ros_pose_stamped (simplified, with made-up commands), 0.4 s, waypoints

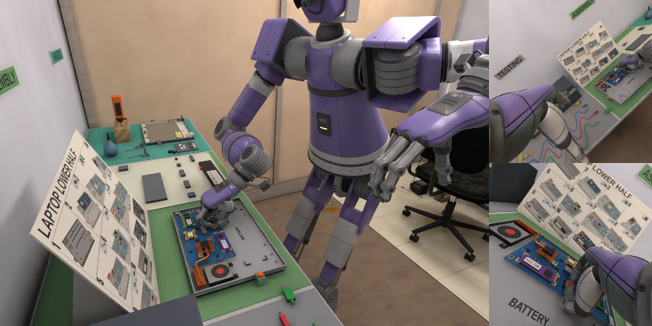R 420 -51 16, 15 -4 -99, 95 -27 16, 6, tips 18 31 107, 18 59 109, 6 44 65, -10 42 57. L 324 381 317, 0 0 -100, -90 44 0, 96, tips 15 12 123, 21 -106 124, 4 -106 125, -13 -107 122. Base. Camera 750 538 528, -54 -72 -43, -80 60 -1
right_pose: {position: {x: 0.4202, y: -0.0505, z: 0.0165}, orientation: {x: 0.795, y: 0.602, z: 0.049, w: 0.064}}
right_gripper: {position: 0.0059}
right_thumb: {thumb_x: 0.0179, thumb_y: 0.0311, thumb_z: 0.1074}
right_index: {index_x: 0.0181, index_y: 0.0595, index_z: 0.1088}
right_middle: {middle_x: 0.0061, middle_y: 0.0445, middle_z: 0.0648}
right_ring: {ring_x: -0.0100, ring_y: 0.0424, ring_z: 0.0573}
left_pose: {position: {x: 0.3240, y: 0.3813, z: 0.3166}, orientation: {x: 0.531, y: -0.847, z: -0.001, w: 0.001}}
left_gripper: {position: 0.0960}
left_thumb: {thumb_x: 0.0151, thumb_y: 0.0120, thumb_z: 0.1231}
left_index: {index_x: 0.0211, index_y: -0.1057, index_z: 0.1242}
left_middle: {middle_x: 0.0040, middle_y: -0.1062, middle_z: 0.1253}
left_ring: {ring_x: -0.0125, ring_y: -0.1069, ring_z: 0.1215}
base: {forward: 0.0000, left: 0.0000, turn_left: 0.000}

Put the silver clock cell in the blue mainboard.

right_pose: {position: {x: 0.4203, y: -0.0504, z: 0.0139}, orientation: {x: 0.795, y: 0.602, z: 0.049, w: 0.064}}
right_gripper: {position: 0.0000}
right_thumb: {thumb_x: 0.0184, thumb_y: 0.0357, thumb_z: 0.1048}
right_index: {index_x: 0.0192, index_y: 0.0535, index_z: 0.1063}
right_middle: {middle_x: 0.0061, middle_y: 0.0441, middle_z: 0.0651}
right_ring: {ring_x: -0.0099, ring_y: 0.0420, ring_z: 0.0575}
